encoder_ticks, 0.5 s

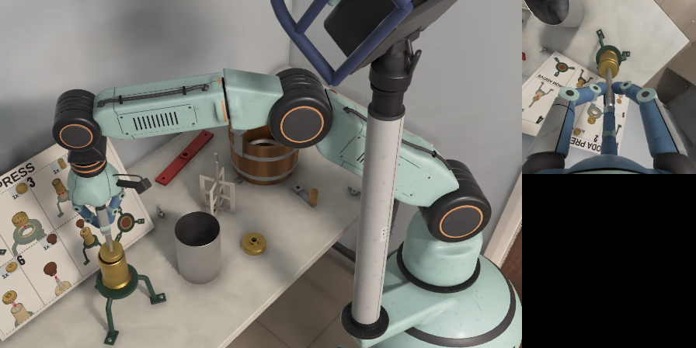R joints -70 45 49 -8 84 -45, 225 599 298, 1 0 -100, -43 90 -1, 6, tips 0 -12 146, 10 7 147, -7 5 146. Torso joints 279. Base. Camera -568 685 1205, 62 -32 -72, -44 -90 2
1249,2556,2605,1961,3002,1541,6,0,-12,146,10,7,147,-7,5,146,279,0,0,2048

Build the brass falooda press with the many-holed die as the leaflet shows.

1253,2555,2640,1961,2968,1311,0,0,5,136,-10,-6,133,8,-5,136,279,0,0,2048
